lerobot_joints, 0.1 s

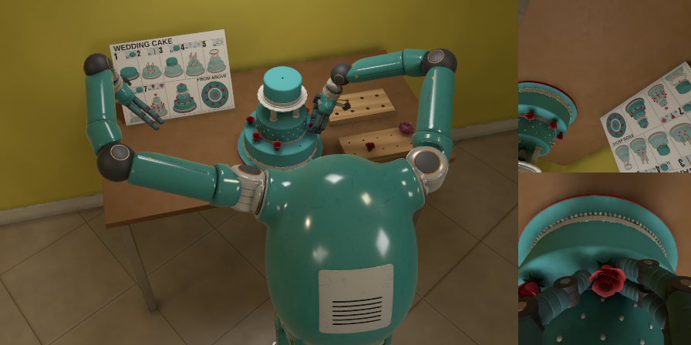R joints 135 54 -111 100 -63 47 66, 521 -30 843, 3 31 -95, -100 8 -1, 23, tips 0 -21 145, 12 19 147, -12 19 146. L joints 90 119 -56 83 -55 87 42, 449 540 1026, 25 -24 -94, 69 72 0, 126, tips 0 102 126, 12 -101 129, -12 -102 128. Torso joints 371. Base. Camera -754 281 2104, 65 -6 -76, -10 -99 0
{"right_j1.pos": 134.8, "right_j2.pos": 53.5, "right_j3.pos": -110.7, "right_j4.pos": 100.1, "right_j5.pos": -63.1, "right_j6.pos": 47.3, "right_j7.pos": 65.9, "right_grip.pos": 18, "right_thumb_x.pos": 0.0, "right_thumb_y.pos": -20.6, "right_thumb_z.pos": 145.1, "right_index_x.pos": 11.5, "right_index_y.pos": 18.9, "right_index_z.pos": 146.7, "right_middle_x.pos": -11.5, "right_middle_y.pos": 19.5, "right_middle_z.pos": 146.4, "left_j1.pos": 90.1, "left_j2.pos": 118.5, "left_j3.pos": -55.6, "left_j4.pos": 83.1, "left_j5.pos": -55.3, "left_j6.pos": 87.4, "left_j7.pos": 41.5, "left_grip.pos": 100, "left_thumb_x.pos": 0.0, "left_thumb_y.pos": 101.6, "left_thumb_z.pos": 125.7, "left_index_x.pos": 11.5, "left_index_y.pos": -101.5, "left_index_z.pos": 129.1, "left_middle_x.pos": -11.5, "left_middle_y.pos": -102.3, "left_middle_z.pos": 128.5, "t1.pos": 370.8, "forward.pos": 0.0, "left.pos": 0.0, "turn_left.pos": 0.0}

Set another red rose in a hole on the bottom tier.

{"right_j1.pos": 135.0, "right_j2.pos": 53.6, "right_j3.pos": -110.6, "right_j4.pos": 100.2, "right_j5.pos": -63.0, "right_j6.pos": 47.5, "right_j7.pos": 65.8, "right_grip.pos": 21, "right_thumb_x.pos": 0.0, "right_thumb_y.pos": -23.2, "right_thumb_z.pos": 145.1, "right_index_x.pos": 11.5, "right_index_y.pos": 21.4, "right_index_z.pos": 146.7, "right_middle_x.pos": -11.5, "right_middle_y.pos": 22.0, "right_middle_z.pos": 146.4, "left_j1.pos": 90.2, "left_j2.pos": 118.5, "left_j3.pos": -55.6, "left_j4.pos": 83.1, "left_j5.pos": -55.3, "left_j6.pos": 87.4, "left_j7.pos": 41.6, "left_grip.pos": 100, "left_thumb_x.pos": 0.0, "left_thumb_y.pos": 101.9, "left_thumb_z.pos": 125.1, "left_index_x.pos": 11.5, "left_index_y.pos": -102.8, "left_index_z.pos": 128.9, "left_middle_x.pos": -11.5, "left_middle_y.pos": -102.3, "left_middle_z.pos": 128.5, "t1.pos": 370.8, "forward.pos": 0.1, "left.pos": 0.1, "turn_left.pos": 0.0}
